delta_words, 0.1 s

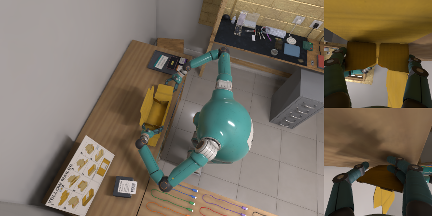R 105 1458 953, -61 62 -50, 64 1 -77, 40, tips 0 -29 145, 12 28 147, -12 28 147. L -13 1464 629, 32 52 79, -94 10 32, 126, tips 0 76 145, 12 -77 145, -12 -77 144. Base. Camera 1510, 3 88 47, 100 -4 0

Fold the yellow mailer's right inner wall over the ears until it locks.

R left 16 up 12 near 9 tipaway 2 ccw 2 tipright 2 open 1t500500500i500500500m500500500 L right 3 down 6 near 1 tipaway 1 tipleft 3 close 8t500486505i500511504m500511504 B500500500
